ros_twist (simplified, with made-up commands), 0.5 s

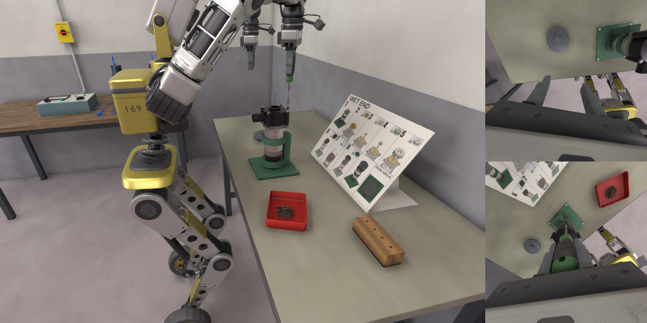R 431 10 399, 0 0 -100, -49 -87 0, 32. L 359 301 368, 0 0 -100, -31 -95 0, 58. Base. Camera 118 -868 565, 14 86 -49, 98 -17 -2

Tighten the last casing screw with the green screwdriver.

right_twist: {linear: {x: 0.001, y: 0.002, z: 0.022}, angular: {x: 0.00, y: 0.00, z: -1.25}}
right_gripper: {position: 0.023}
left_twist: {linear: {x: 0.000, y: 0.000, z: 0.000}, angular: {x: 0.00, y: 0.00, z: 0.00}}
left_gripper: {position: 0.058}
cmd_vel: {linear: {x: 0.000, y: 0.000}, angular: {z: 0.000}}
